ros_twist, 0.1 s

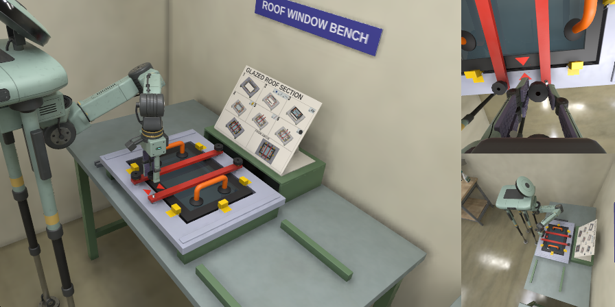R 353 -388 187, 0 1 -100, -22 -98 -1, 33. Base. Camera -286 -1256 953, 64 55 -53, 69 -72 8

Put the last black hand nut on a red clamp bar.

twist: {linear: {x: -0.030, y: -0.033, z: -0.099}, angular: {x: 0.02, y: 0.06, z: 0.21}}
gripper: {position: 0.025}
cmd_vel: {linear: {x: 0.000, y: 0.000}, angular: {z: 0.00}}
